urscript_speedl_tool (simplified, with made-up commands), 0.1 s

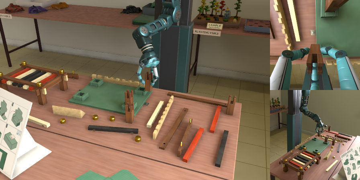R 68 615 1244, 0 100 -2, -59 2 81, 31, tips 0 -25 152, 22 13 152, -18 10 150. Base. Camera 1466, 0 47 88, 100 0 0

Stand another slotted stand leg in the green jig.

speedl(in_tool([-0.012, 0.162, 0.016, -0.02, 0.02, -0.07]), a=5)
rq_move(228)
set_thumb([0.000, 0.000, 0.000])
set_index([0.000, 0.000, 0.000])
set_middle([0.000, 0.000, 0.000])
set_base([0.000, 0.000, 0.00])
